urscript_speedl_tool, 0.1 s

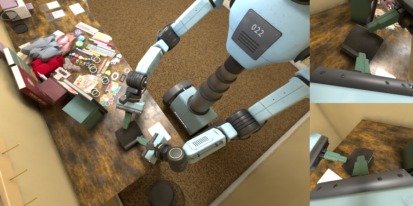R -70 658 175, -21 60 -77, -97 -1 26, 0. L -7 699 120, -69 59 43, 53 0 85, 0. Camera 752, 8 91 40, 100 -9 0

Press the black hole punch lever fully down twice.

speedl(in_tool([-0.039, -0.002, 0.028, 0.00, 0.00, 0.00]), a=5) # right
rq_move(255) # right
speedl(in_tool([0.000, 0.000, 0.000, 0.00, 0.00, 0.00]), a=5) # left
rq_move(255) # left
